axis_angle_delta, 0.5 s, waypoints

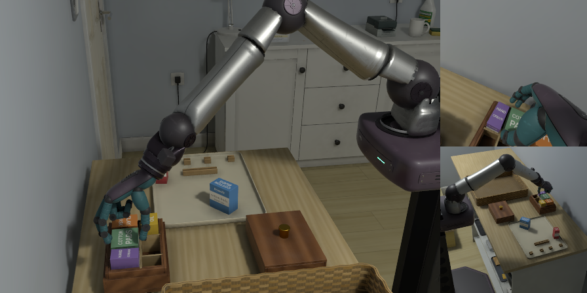R 735 164 108, 3 33 -94, 100 -2 3, 54, tips 15 12 125, 24 82 126, 6 81 126, -10 40 66, -21 39 59. Base. Camera 681 1018 725, -15 -88 -45, -99 16 0

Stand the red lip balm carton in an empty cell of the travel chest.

position: -4.9 -20.1 2.0; rotation: -0.76 -0.58 -0.30 29.8; gripper: 4.6; thumb: 0.0 0.4 0.0; index: 0.0 -0.6 0.0; middle: 0.0 -0.4 0.0; ring: 0.0 0.0 0.1; little: 0.0 0.0 0.0
